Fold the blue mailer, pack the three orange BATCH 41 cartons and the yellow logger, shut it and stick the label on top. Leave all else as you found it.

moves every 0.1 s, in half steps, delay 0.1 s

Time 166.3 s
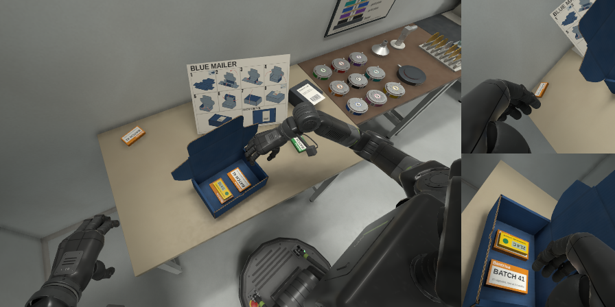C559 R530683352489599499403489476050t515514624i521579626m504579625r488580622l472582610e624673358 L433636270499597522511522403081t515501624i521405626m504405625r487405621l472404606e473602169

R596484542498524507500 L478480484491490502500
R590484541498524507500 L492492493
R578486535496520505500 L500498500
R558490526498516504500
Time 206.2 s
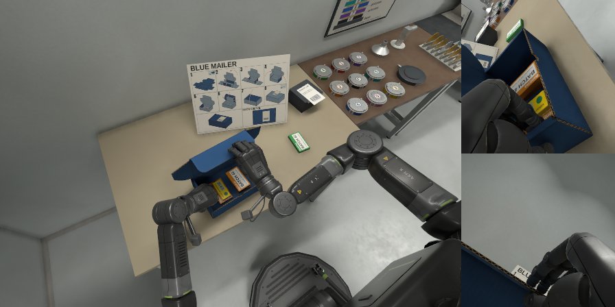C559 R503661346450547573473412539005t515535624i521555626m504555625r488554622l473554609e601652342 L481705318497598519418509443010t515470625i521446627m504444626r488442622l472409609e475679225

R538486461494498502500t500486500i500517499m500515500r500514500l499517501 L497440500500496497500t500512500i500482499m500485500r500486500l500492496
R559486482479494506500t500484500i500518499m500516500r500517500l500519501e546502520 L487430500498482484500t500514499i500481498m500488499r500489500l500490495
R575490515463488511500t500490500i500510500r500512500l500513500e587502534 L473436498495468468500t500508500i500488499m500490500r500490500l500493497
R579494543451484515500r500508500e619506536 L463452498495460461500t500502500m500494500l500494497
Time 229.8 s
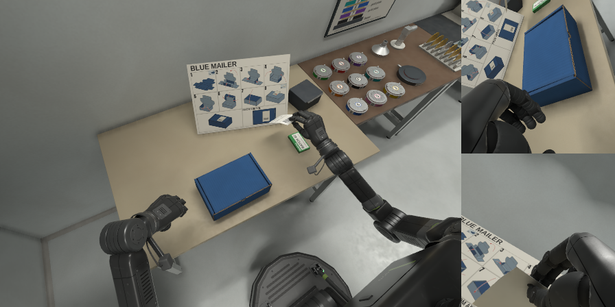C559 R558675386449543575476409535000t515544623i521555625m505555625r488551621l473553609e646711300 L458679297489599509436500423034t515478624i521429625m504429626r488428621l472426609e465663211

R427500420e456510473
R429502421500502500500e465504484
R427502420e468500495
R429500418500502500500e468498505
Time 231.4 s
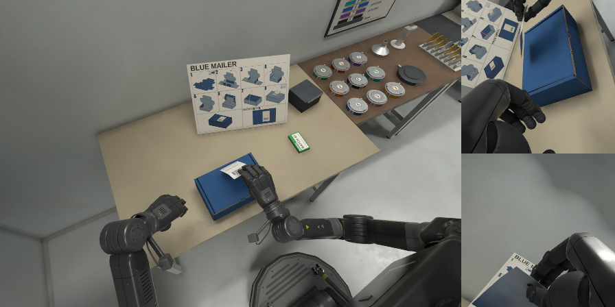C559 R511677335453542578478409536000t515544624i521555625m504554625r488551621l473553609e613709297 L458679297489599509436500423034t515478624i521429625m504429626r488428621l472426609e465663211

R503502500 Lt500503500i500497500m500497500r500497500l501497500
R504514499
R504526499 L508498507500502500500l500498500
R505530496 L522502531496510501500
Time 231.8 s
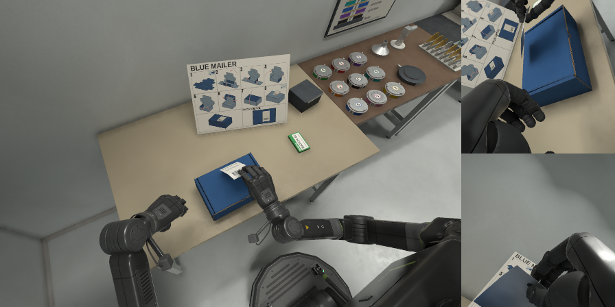C559 R511679335453542578478409536000t516543623i521555625m504553625r488551621l473552609e613709296 L458679297489599509436500423038t515480624i521427625m504426626r488426622l473424609e465663211

R505530494 L537508560491518502500
R507528492 L548512584487526503500
R508528491 L555512594484528502500
R508528491 L559512599484530502500
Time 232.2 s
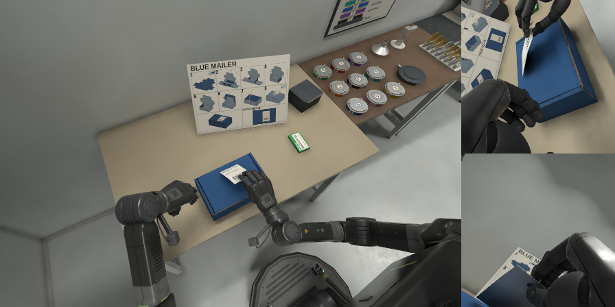C559 R511686333453542578478409536000t516543623i521555625m504553625r488551621l473552609e616710295 L465682311490599503426494433040t515481624i521426625m504426626r488425622l472424609e467664225

R509528488 L562512596484528502500
R507528487 L570514593487526503500
R509528488 L578514584491520502500
R507528489 L587516572496512501500
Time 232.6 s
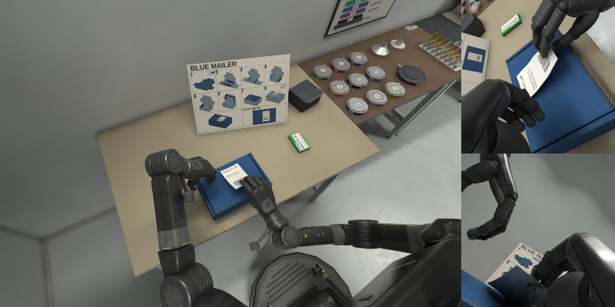C559 R513692331453542578478409536000t516543623i521555625m504553625r488551621l473552609e618712293 L478685330488599494414487450040t515481624i521426625m504426626r488425622l472424609e475659251

R507524492 L591518558
R504512495 L586526545
L570532534
R502498499 L538536519
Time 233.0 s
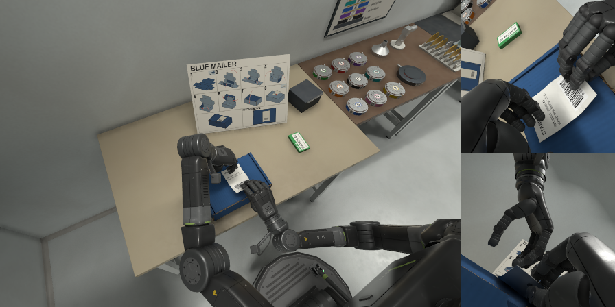C559 R513696330453542578478409536000t516543623i521555625m504553625r488551621l473552609e620712292 L496690342488599493413486453040t515481624i521426625m504426626r488425622l472424609e485660263

Rt501509497i499493498e498498507 L515536506
L502530499
L500520497
L500512497
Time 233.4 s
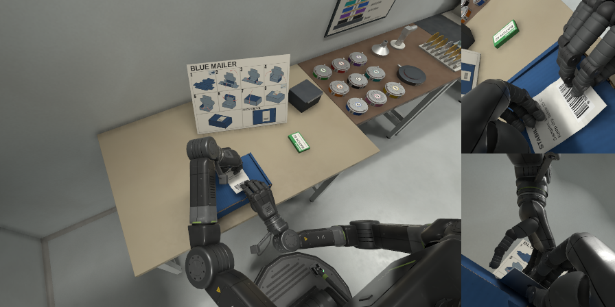C559 R513697330453542578478409536000t515543624i520554625m504553625r488551621l473552609e620712293 L499697344488599494413487453039t515481624i521426625m504426625r488425622l472424609e487663265

L499510498498500501500
Li500498500
L498510497i500498501m500497501
Rt501509497m500496498
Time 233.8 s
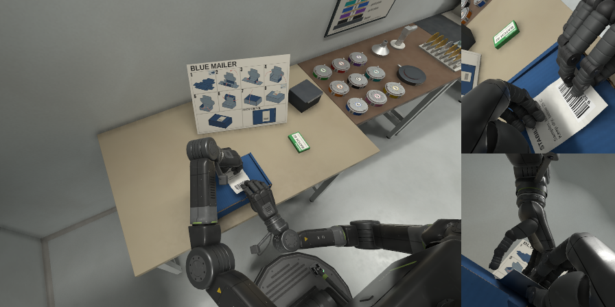C559 R513696330453542578478409536000t515543624i520554625m504553625r488551621l473552609e620712293 L499697344489599494413487453038t515481624i521427625m504428625r488425622l472424609e488664265

Rt500504499i500498499m500498499 Li500497501
Rt500499500i500501500m500501500 Lm500496501
R503496500i500501500r500501500l500501500
Rt500498500i500502500m500502500r500502500l500502500
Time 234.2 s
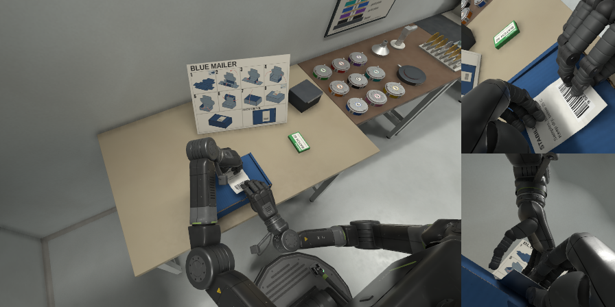C559 R513696330453542578478409536000t515542624i520555625m504554625r488551621l473552609e620712293 L499697344489599494413488453039t515481624i521427625m504427625r488425622l472424609e488664265

Rt500497500i500502500m500502500r500503500l500503500
Rt500496500i500504500m500504500r500505500l500505500 Li501497501
R500498500t500491500i500506500m500506500r500509501l500508500 Lm499496501
Rt499490500l500507500
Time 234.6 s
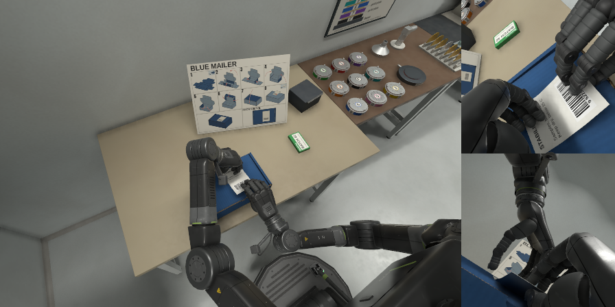C559 R514696330453542578478409536003t516539624i520557625m504557625r488554621l473555609e620712293 L499697344489599494413488453039t515481624i521427625m504427625r488425622l472424609e487664264

Rt499490500r500505501l500507500 Li500496501
Rt499491501 Lm500496501
R503500498t499491501
R503496498t499490502
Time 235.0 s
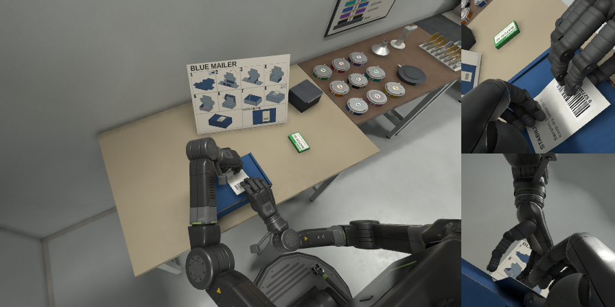C559 R513695330453542578478409536013t515534623i520562625m504562625r488562622l473564609e619712293 L499697344489599494413488453040t515481624i521427625m504425625r488425622l472424609e487664265

R503494498i501500500
R504494495500500500500
R507494489 Li500495500
R511496481
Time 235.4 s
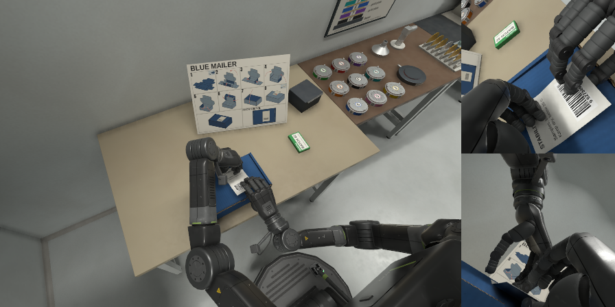C559 R514694330453542578478409536019t515528625i521562625m504562625r488562622l473565609e619712293 L499697344489599494413488453040t515481624i521426626m504425625r488425622l472424609e487664264

R515498471t499498500 Lm500498502
R520498461t499499500 Li499496501
R521498458t499500500
R520500464t500501500 Li499497501
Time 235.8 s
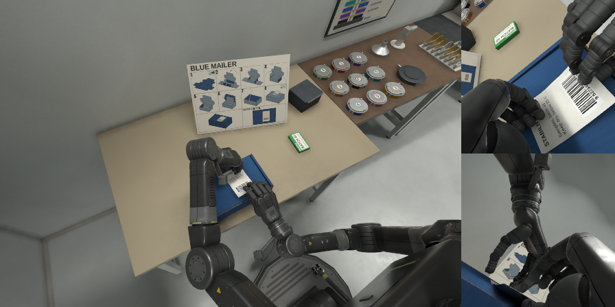C559 R516694326453542578478409536020t515527625i521562625m504562625r488562622l473565609e621713290 L499697344489599494412488453041t515481624i522425625m504426625r488425622l472424609e487664264

R513512472492500496500t500503500
R507526477481500489500t500502500
R505536474472500484500t500499500 Li499498500
R502544470468498482500t501492502e497506467
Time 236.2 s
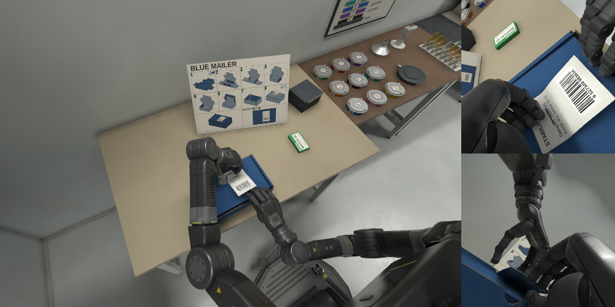C559 R519698320456550574474413543006t514541622i521562625m504562625r488562622l473565609e623715286 L499697344489599494412488453040t515481624i521425626m504426626r488425622l472424609e487664264

R501552472467498480500t501484504e493502488
R497558480466498479500t501474508e487496513
R494554489472498481500t502463511e487494525 Li500499500m500496501
R490554500482498486500t503455513e492494526
